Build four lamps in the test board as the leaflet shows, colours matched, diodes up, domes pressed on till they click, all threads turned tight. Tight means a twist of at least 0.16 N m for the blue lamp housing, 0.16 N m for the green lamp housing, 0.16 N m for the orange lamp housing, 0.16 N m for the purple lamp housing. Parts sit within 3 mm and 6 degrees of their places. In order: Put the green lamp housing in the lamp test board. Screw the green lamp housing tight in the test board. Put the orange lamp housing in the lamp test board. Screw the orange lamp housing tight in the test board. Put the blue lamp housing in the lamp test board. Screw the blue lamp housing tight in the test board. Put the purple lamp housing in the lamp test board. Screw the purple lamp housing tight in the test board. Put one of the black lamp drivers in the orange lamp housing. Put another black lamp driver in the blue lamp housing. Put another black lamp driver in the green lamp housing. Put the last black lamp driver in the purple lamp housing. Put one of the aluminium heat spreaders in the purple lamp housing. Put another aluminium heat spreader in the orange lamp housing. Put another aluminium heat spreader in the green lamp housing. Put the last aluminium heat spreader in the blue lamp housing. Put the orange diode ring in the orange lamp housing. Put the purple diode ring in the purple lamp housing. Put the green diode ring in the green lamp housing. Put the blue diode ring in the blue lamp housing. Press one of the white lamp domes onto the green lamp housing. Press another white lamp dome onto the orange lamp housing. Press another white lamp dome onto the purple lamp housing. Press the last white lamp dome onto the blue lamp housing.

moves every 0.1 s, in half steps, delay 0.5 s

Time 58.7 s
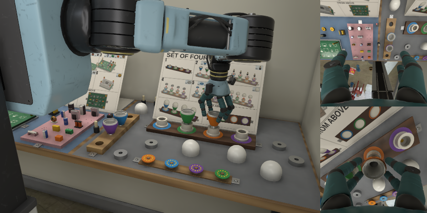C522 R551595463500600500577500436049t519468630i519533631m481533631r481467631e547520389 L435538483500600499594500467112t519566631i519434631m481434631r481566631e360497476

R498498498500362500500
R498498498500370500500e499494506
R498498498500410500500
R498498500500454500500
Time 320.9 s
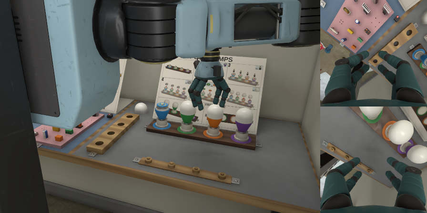C522 R540576441504599490594500535058t519463631i519537631m481537631r481463631e565509375 L436568466500600500591500542019t519518631i519482631m481482631r481518631e360513460

B546538500
B545537500
B541534500
B534528500
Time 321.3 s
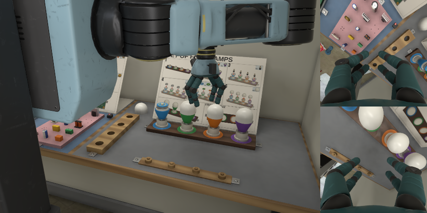C522 R534576457504599490594500535058t519463631i519537631m481537631r481463631e560509389 L430568482500600500591500542019t519518631i519482631m481482631r481518631e355513473

B525520500
B513510500
hold
hold
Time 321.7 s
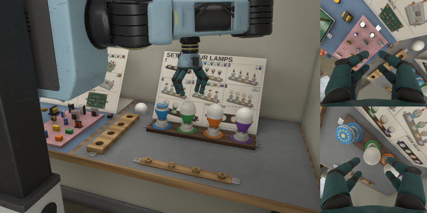C522 R527576477504599490594500535058t519463631i519537631m481537631r481463631e552509411 L423569503500600500591500542019t519518631i519482631m481482631r481518631e347513496

hold
hold
hold
hold
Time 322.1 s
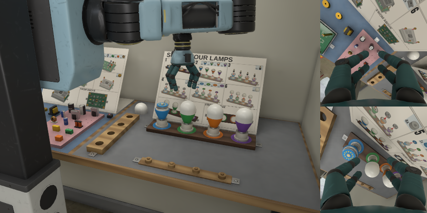C522 R524576486504599490594500535058t519463631i519537631m481537631r481463631e549509419 L420569512500600500591500542019t519518631i519482631m481482631r481518631e344512505

hold
hold
R473506503
R444514512
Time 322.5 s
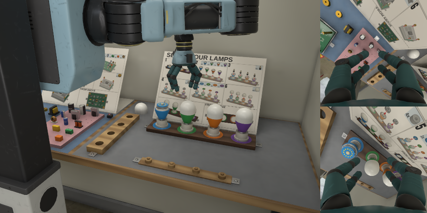C522 R524576485504599490594500535058t519463631i519537631m481537631r481463631e549509419 L421568511500600500591500542019t519518631i519482631m481482631r481518631e344513504

R409522524
R386528530
R372532530
R368532532
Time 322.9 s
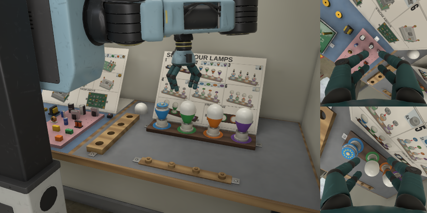C522 R523576485504599490594500535058t519463631i519537631m481537631r481463631e549509420 L421568511500600500591500542019t519518631i519482631m481482631r481518631e344513504

R369534536e439516594
R372536544e429518593
R385540560e420522590
R405542578
